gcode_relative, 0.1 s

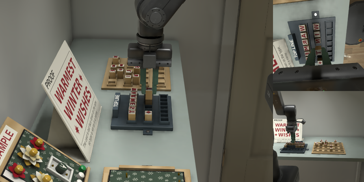R 505 -12 75, 0 0 -100, -100 0 0, 17. Base. Camera 501 1077 597, 3 -90 -44, -100 -4 1

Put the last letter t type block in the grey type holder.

G91 G1 X0.1 Y1.0 Z-4.8 A0.0 B0.0 C0.0 S10.0
